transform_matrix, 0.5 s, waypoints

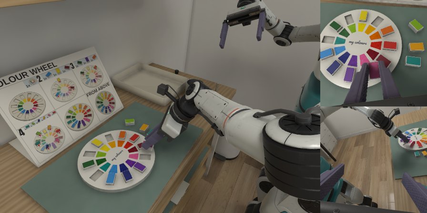R 400 -38 340, -27 81 -52, 90 2 -43, 128. L 495 402 80, 52 19 -83, 35 -94 0, 23. Base. Camera 193 780 576, 46 -67 -58, -81 -59 4
right matrix: 0.333 0.904 -0.267 0.400 0.584 0.025 0.811 -0.038 0.740 -0.426 -0.520 0.340; gripper: 0.128
left matrix: 0.782 0.349 0.517 0.495 0.292 -0.937 0.191 0.402 0.551 0.001 -0.834 0.080; gripper: 0.023
base: 0.000 0.000 0.000

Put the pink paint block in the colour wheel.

right matrix: 0.333 0.904 -0.267 0.400 0.584 0.025 0.811 -0.037 0.740 -0.426 -0.520 0.340
left matrix: 0.691 0.560 0.457 0.492 0.468 -0.829 0.307 0.421 0.551 0.002 -0.835 0.066; gripper: 0.000
